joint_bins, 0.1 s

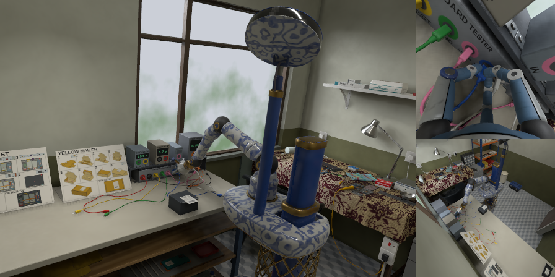R joints -7 62 0 90 9 -29 68, 762 66 48, 83 2 -55, 19 -95 25, 7, tips 0 -16 145, 3 2 139, -10 12 144. Torso joints 528. Base. Camera -876 1141 818, 75 -61 -26, -61 -79 9

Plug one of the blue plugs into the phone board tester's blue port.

128 129 128 127 128 129 128 9 128 128 128 127 128 126 128 128 128 128 128 128 128
